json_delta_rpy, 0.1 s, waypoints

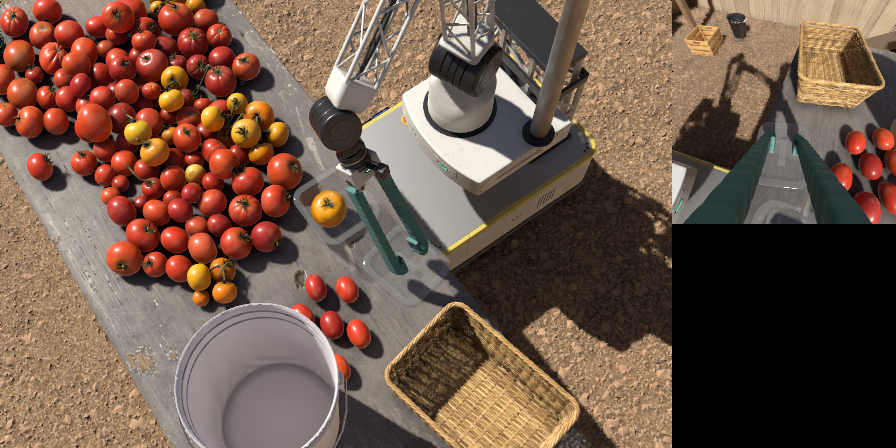R 513 361 69, -9 49 -87, 98 18 0, 42. Camera 974 955 1895, -18 -38 -91, -82 56 -7

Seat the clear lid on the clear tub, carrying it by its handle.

{"arm": {"position": {"x": -1.2, "y": 5.1, "z": -25.4}, "rotation": {"roll": 0.1, "pitch": 0.0, "yaw": -0.4}}}
